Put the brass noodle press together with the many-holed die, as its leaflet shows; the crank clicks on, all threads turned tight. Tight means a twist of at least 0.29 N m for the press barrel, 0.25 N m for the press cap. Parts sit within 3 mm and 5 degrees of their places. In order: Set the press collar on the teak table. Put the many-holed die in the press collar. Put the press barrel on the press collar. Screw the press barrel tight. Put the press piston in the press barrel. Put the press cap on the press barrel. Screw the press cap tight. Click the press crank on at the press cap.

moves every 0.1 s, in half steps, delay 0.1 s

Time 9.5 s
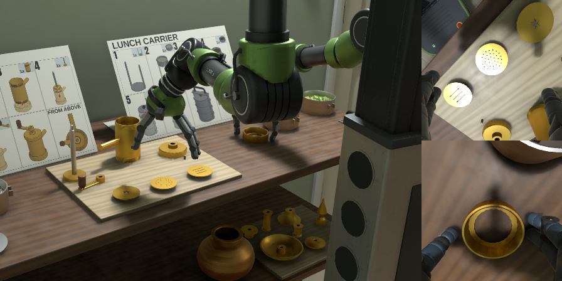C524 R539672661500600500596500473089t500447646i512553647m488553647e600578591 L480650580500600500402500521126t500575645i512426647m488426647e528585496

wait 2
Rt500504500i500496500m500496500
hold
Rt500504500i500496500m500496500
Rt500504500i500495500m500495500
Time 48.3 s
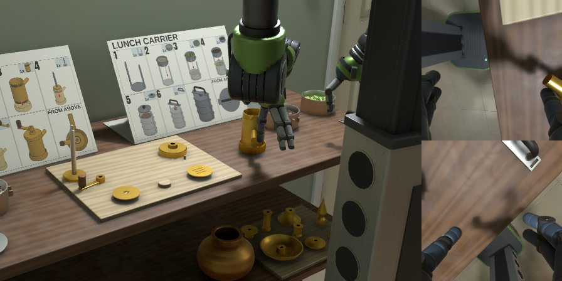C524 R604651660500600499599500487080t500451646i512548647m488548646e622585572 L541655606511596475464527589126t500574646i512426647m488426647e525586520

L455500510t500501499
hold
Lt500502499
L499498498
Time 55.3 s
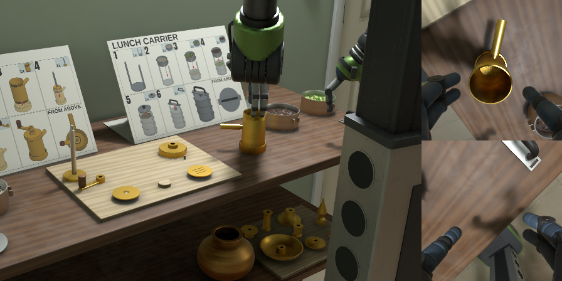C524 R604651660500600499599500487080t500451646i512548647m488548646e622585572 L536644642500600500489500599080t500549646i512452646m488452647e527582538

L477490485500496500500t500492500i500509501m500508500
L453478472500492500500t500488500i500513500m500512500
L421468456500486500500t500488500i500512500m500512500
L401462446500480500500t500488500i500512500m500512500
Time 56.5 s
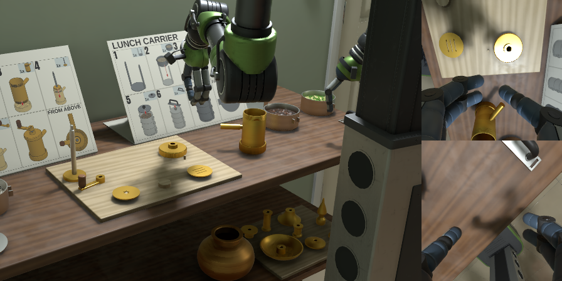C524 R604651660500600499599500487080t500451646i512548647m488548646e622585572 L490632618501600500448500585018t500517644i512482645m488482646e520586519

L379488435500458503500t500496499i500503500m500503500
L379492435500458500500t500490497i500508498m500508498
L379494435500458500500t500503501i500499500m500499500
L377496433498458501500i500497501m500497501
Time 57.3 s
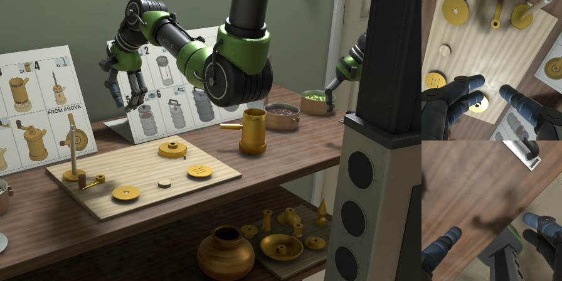C524 R604651660500600499599500487080t500451646i512548647m488548646e622585572 L448630596501600500414501551020t500519645i512482646m488482646e515586519

L380500437500470503500
L384500439498474501500
L401498446498480501500
L425498458498486501500
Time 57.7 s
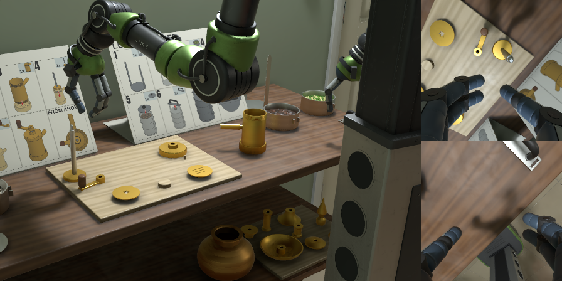C524 R604651660500600499599500487080t500451646i512548647m488548646e622585572 L429630586501600500407501537020t500519645i512482646m488482646e509584522

L456498473
hold
L495498494501498502500
hold
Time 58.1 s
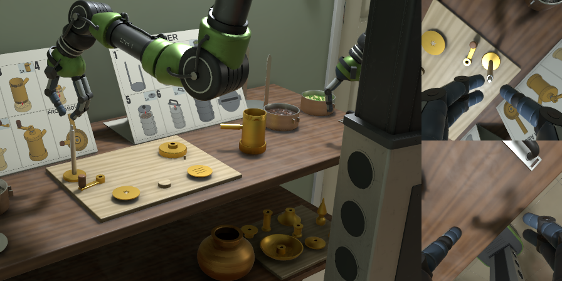C524 R604651660500600499599500487080t500451646i512548647m488548646e622585572 L423630583501600500406501534020t500519645i512482646m488482646e506584523

hold
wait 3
L503498500
hold
hold
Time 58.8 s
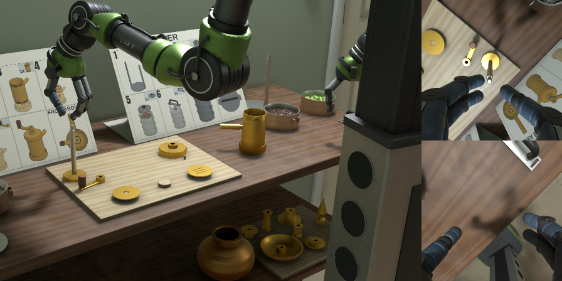C524 R604651660500600499599500487080t500451646i512548647m488548646e622585572 L423630583500600500406500533020t500519645i512482646m488482646e506584523

hold
hold
L500518500
L498538501
L498552501
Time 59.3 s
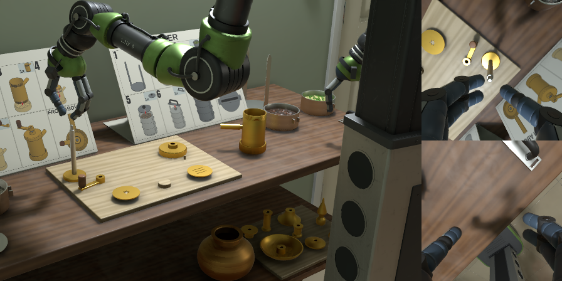C524 R604651660500600499599500487080t500451646i512548647m488548646e622585572 L423631583500600500406500533020t500519645i512482646m488482646e506584523

L497552500
L499550498
L500544497
L502530499
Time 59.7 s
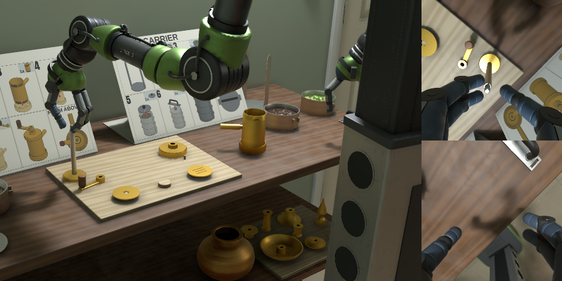C524 R604651660500600499599500487080t500451646i512548647m488548646e622585572 L422639583500600500406500533020t500519645i512482647m488482646e506584523

hold
hold
hold
Lt500496500i500504500m500504500
Li500505500
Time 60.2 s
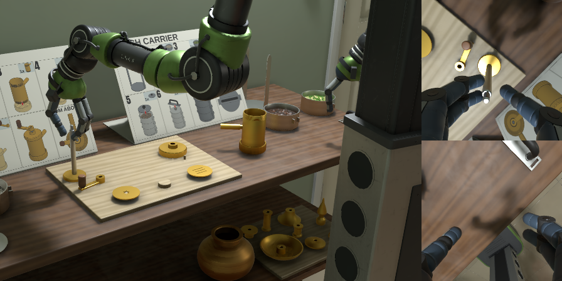C524 R604651660500600499599500487080t500451646i512548647m488548646e622585572 L422643584500600500406500533020t500519645i512482647m488482646e506584523

Lt500496500i500505500m500504500
Lt500496500i500505500m500504500
Lt500496500i500505500m500504500
Lt500496500i500501500m500505500
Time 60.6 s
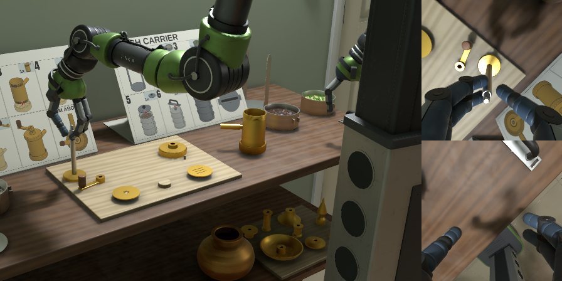C524 R604651660500600499599500487080t500451646i512548647m488548646e622585572 L423643583500600500406500533009t500514645i512488647m488487646e506584523

Lt500496500i500499500m500505500
Lt500496500m500505500
Lt500496500m500505500
Li500501499m500503499
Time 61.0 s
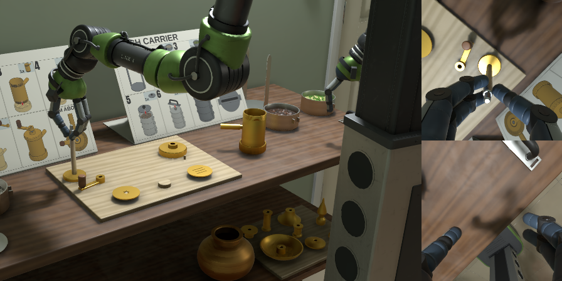C524 R604651660500600499599500487080t500451646i512548647m488548646e622585572 L423643584500600500406500533002t500509646i512487647m488492647e506584523

Lt500492496i500509497m500507496
Lt500484491i500516494m500514493
Lt500481489i500518492m500515493
Lt500487493i500512495m500509496
Lt500489494i500508496m500509496
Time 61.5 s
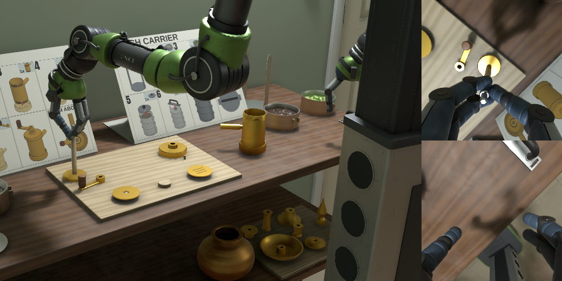C524 R604651660500600499599500487080t500451646i512548647m488548646e622585572 L422644583500600500406500533000t500503643i512495644m488497644e506584523

Li500507497
hold
hold
hold
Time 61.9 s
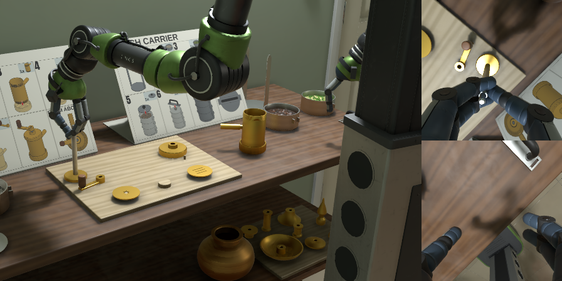C524 R604651660500600499599500487080t500451646i512548647m488548646e622585572 L422644583500600500406500533000t500503643i512497644m488497645e506584523

hold
hold
L500494497
hold
hold
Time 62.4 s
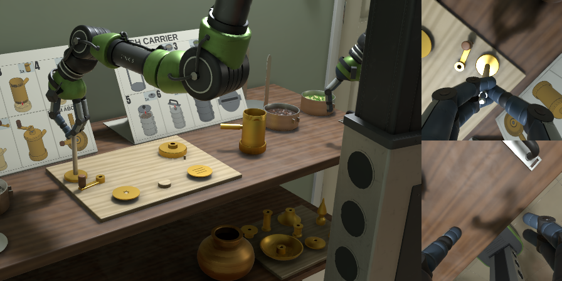C524 R604651660500600499599500487080t500451646i512548647m488548646e622585572 L422643583500600500406500533000t500503643i512497644m488497645e506584523

L503496498
hold
hold
hold
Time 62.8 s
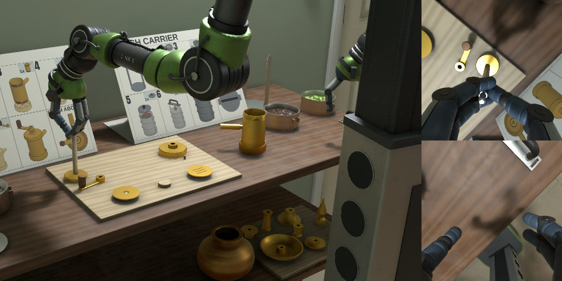C524 R604651660500600499599500487080t500451646i512548647m488548646e622585572 L423643583500600500406500533000t500503643i512497644m488497645e506584523

hold
hold
hold
hold
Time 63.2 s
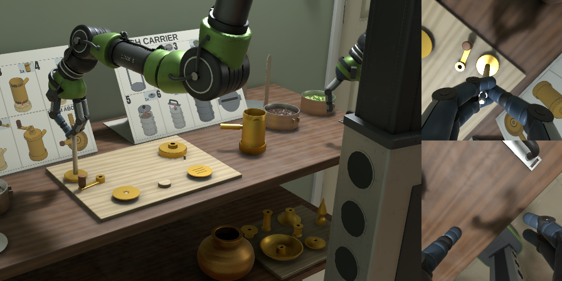C524 R604651660500600499599500487080t500451646i512548647m488548646e622585572 L423643583500600500406500533000t500503643i512497644m488497645e506584523

L502478499
L506458501
L525438511
L552432524t500488493i500508496m500511495
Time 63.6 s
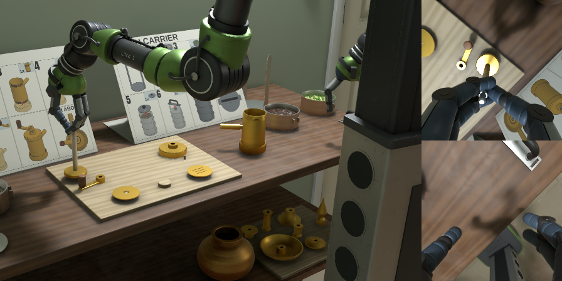C524 R604651660500600499599499487080t500451646i512548647m488548646e622585572 L423638584500600500406500533000t500503643i512497644m488497645e507584522

L581434540t500486492i500509496m500512494
L598440550t500483490i500511494m500514493
L611448558t500482489i500512494m500515492
L615454560
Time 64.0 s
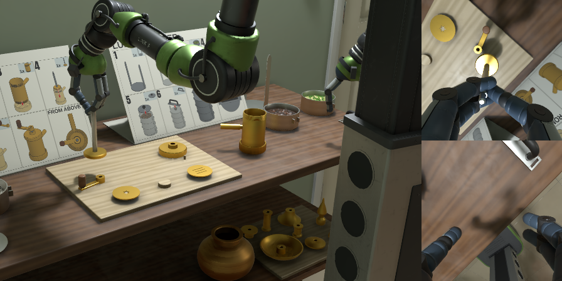C524 R604651660500600499599499487080t500451646i512548647m488548646e622585572 L436629590499600500406499533000t500502642i512497644m488497645e511585522

L618458560
L619462559499500498500
L619464559
L618466560
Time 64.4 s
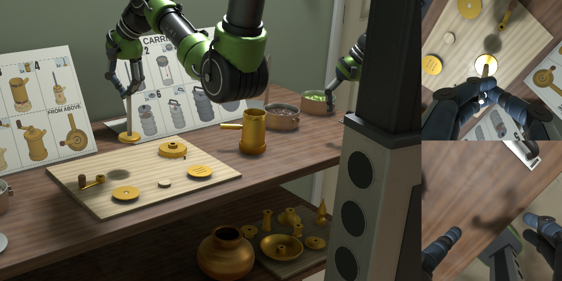C524 R604651660500600499599499487080t500451646i512548647m488548646e622585572 L456623601499600500406499533000t500502642i512497644m488498644e515585522

L618470560
L619472562
L619474562
L619474562
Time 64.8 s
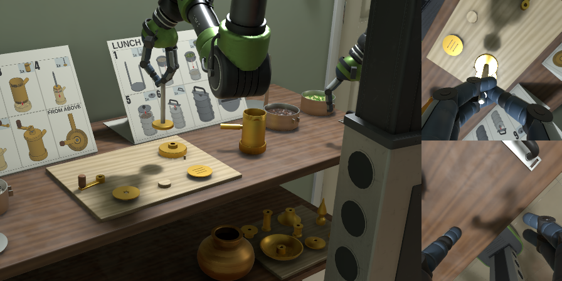C524 R604651660500600499599499487080t500451646i512548647m488548646e622585572 L476618611499600500406499533000t500502642i512497644m488498644e517585525

L621476561
L621478561
L621482561
L622484562
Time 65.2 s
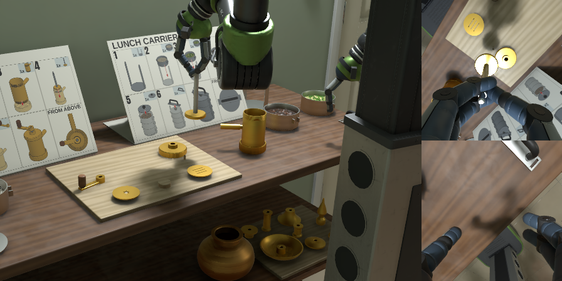C524 R604651660500600499599500487080t500451646i512548647m488548646e622585572 L499614624499600499406499533000t500502642i512497644m488498644e521583535

L621486561
L621490561
L618494560
L614498558
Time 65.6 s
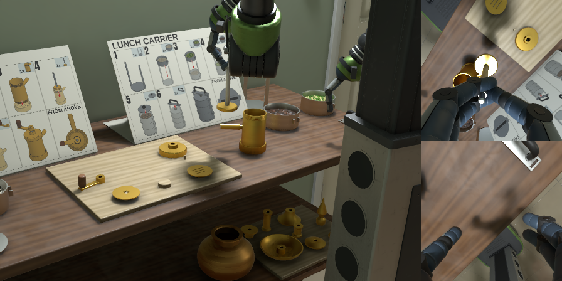C524 R604651660500600499599500487080t500451646i512548647m488548646e622585572 L516613633499600499406499533000t500502642i512497644m488498644e525580543

L597500548
L575502535
L544502520
hold
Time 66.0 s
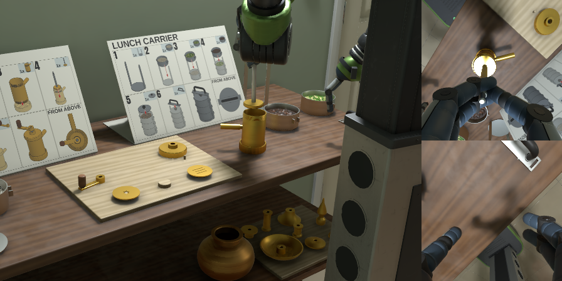C524 R605651660500600499599500487080t500451646i512548647m488548646e622585572 L533614642499600499406500533000t500502642i512497644m488498644e532575552

hold
hold
hold
hold
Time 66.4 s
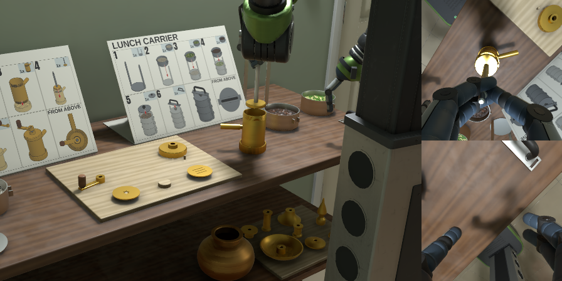C524 R604651660500600499599500487080t500451646i512548647m488548646e622585572 L534614642500600499406500533000t500502642i512497644m488498644e533575554

L500496497
hold
hold
L498498497
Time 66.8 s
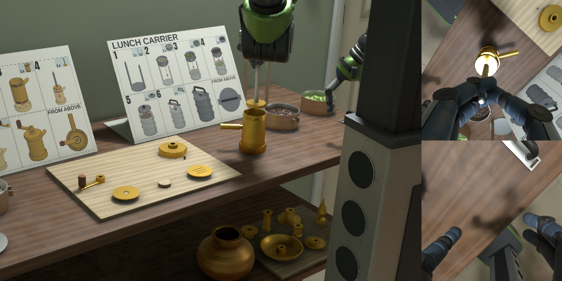C524 R605651660500600499599500487080t500451646i512548647m488548646e622585572 L534614642500600500406500533000t500502642i512497644m488498644e533575554

hold
hold
L496512498
L494528499
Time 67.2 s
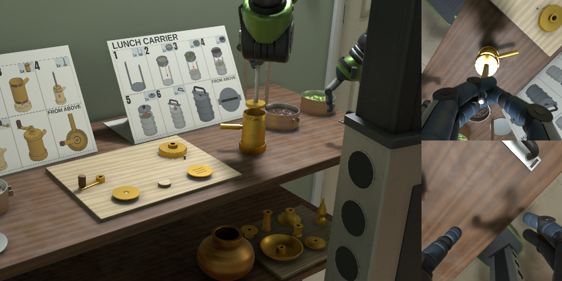C524 R604651660500600499599500487080t500451646i512548647m488548646e622585572 L534614642500600500406500533000t500502642i512497644m488498644e533575553

L494536499
L496536498
L498540497
L499552496
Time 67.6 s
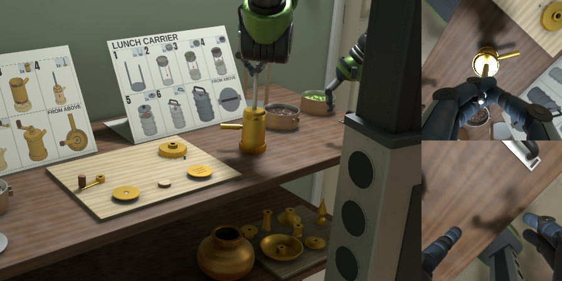C524 R604651660500600499599500487080t500451646i512548647m488548646e622585572 L533620643500600499406500533000t500501642i512497644m488498644e532575553

L501572494
L504586495
L503588493
L504580495
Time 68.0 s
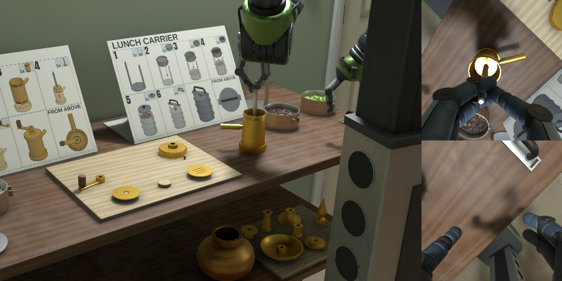C524 R604651660500600499599500487080t500451646i512548647m488548646e622585572 L533633642500600499406500533000t500501642i512497644m488498644e532575552

L503562493
L504544495
L501524494
hold
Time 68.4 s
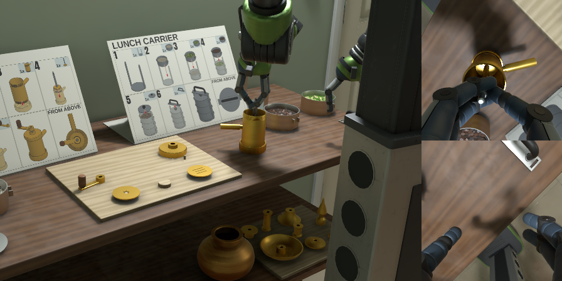C524 R604651660500600499599500487080t500451646i512548647m488548646e622585572 L534644642500600499406500533000t500501642i512497644m488498644e533575553

hold
hold
hold
L500498497t500515503i500489502m500503497
Lm500503496
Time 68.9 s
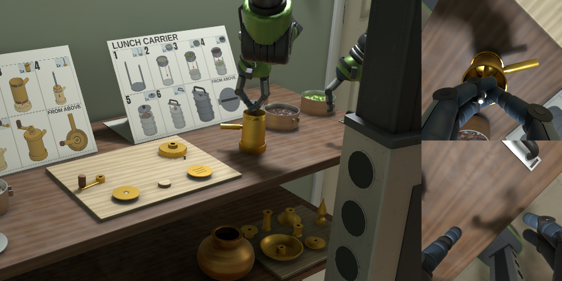C524 R604651660500600499599500487080t500451646i512548647m488548646e622585572 L534645642500600500406500533000t500503642i512497644m488498644e533575553

Lt500516503
L499494498t500510502i500489501m500503496
Li500489501m500504496
Li500488501m500506494
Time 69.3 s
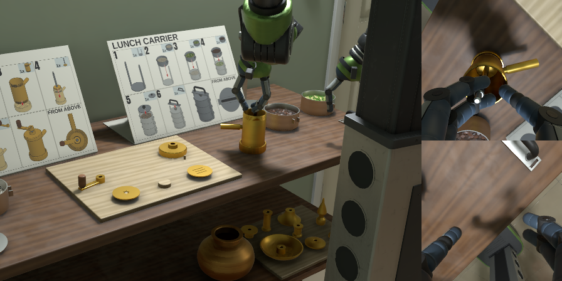C524 R604651660500600499599500487080t500451646i512548647m488548646e622585572 L534645642500600499406500533009t500519645i512486645m488500640e533575553

Lt500502500i500487502m500506496
Li500485502m500503499
Li500484502m500499504
L499502496i500491500m500497504
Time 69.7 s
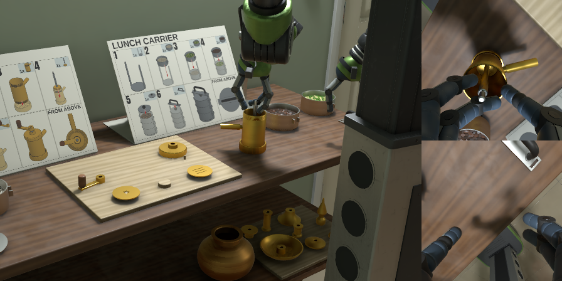C524 R604651660500600499599500487080t500451646i512548647m488548646e622585572 L534644642500600500406500533015t500521646i512472647m488505637e533575553

Li500498500m500494505
Li500503500m500490506
Li500503500m500489505
hold
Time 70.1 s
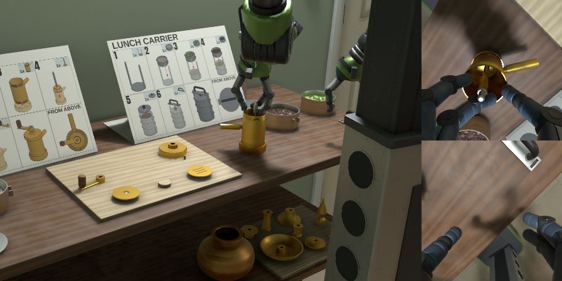C524 R604651660500600499599500487080t500451646i512548647m488548646e622585572 L534645642500600499406500533021t500521645i512467647m488498643e533575553

L500484497t500509500i500503500m500478503
L500462497t500517500i500495500m500467502
L491436494t500524500i500486500m500457499
L476418490500498500500t500526500i500478500m500459497
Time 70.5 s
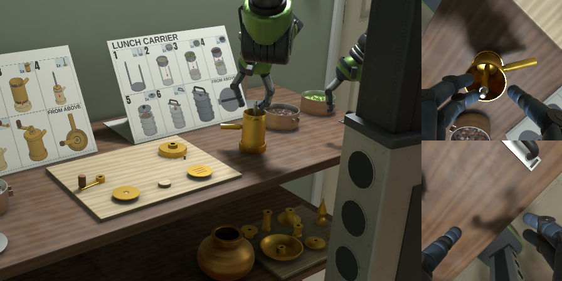C524 R604651660500600499599500487080t500451646i512548647m488548646e622585572 L534641642500600500406500533047t500533646i512467647m488471647e533575552

L449428480500492500500m500479499
L417462471500486500500m500494500
L395500465500482500500i500496499
L386530462500478500500m500503501
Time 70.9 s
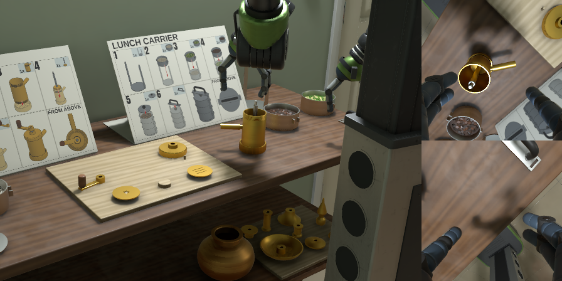C524 R605651660500600499599500487080t500451646i512548647m488548646e622585572 L525632639500600500404500529091t500554646i512447647m488444646e530577549

L387544461500476500500
L390554461500476500500
L393560462500476500500
L394564463501478502500
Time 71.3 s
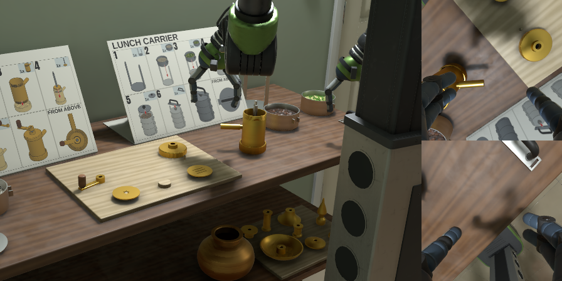C524 R604651660500600499599500487080t500451646i512548647m488548646e622585572 L506639633501600500401501516091t500555646i512446646m488446647e524580544

L397566464501478502500
L401566466501482502500
L413562469501484502500
L432552475
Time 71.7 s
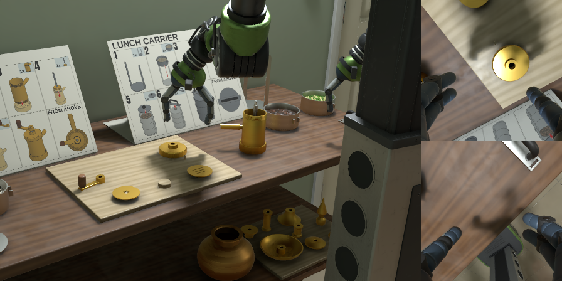C524 R604651660500600499599500487080t500451646i512548647m488548646e622585572 L487652627501600500400501502091t500555646i512446646m488446647e518580542

L454536481501494502500
hold
hold
hold
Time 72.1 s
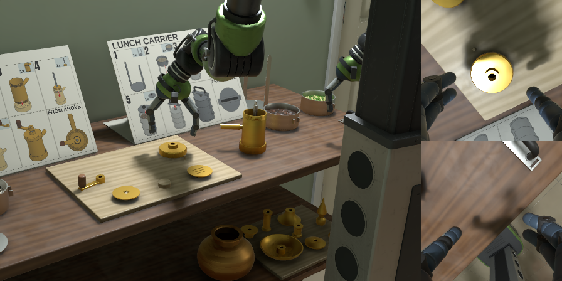C524 R604651660500600499599500487080t500451646i512548647m488548646e622585572 L481657625500600500400500500091t500555646i512446646m488446647e516580542

hold
L498518497
L496538495
L496552495
L498554497
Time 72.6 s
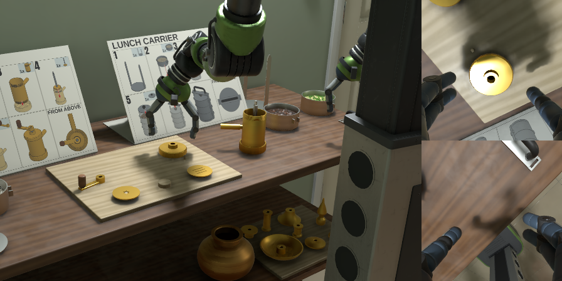C524 R604651660500600499599500487080t500451646i512548647m488548646e622585572 L481659625500600500400500500091t500555646i512446646m488446647e516580543

L500550497500500500500
L500544497
L500528497
hold
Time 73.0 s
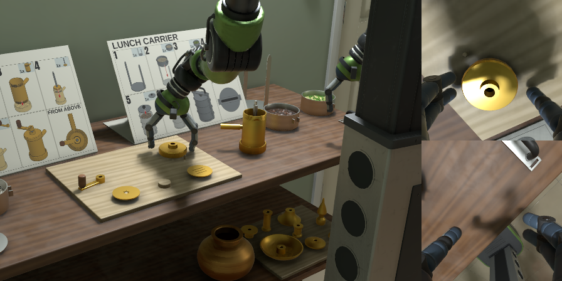C524 R604651660500600499599500487080t500451646i512548647m488548646e622585572 L481668624500600500400500500091t500555646i512446646m488446647e515578547

hold
hold
Lt500497500i500505500m500504500
Lt500496500m500505500
Lt500496500i500506500m500505500
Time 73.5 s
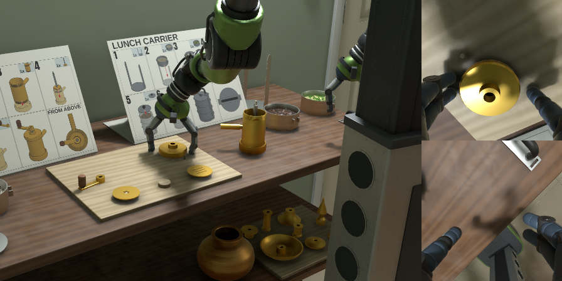C524 R604651660500600499599500487080t500451646i512548647m488548646e622585572 L481670624500600500400500500089t500553646i512448646m488447646e515578547

Lt500496500i500506500m500506500
Lt500496499i500506500m500506500
Lt500496500i500506501
Lt500495500i500506500m500506500
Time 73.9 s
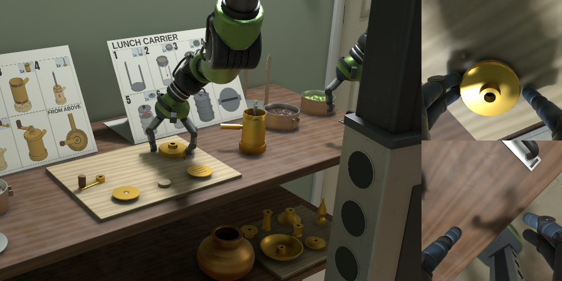C524 R604651660500600499599500487080t500451646i512548647m488548646e622585572 L481670624500600500400500500078t500548645i512453646m488453646e515578547

Lt500494500m500506500
Lt500495500m500501500
Lt500499500i500501500m500501500
Lt500490499i500508500m500509500
Lt500480497i500517499m500517499
L499496498t500472494i500523497m500523497
L499480498t500474495i500523497m500523497
